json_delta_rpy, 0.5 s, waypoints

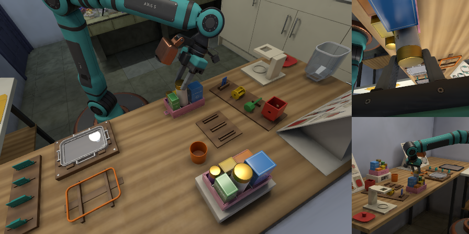R 525 339 944, 0 -57 -82, 100 -1 0, 42. Camera 1004 114 1361, -61 24 -76, 46 88 -10

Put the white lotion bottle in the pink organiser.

{"arm": {"position": {"x": -0.1, "y": 5.4, "z": -1.7}, "rotation": {"roll": -2.2, "pitch": 0.0, "yaw": 0.0}, "grip": 0.29}}
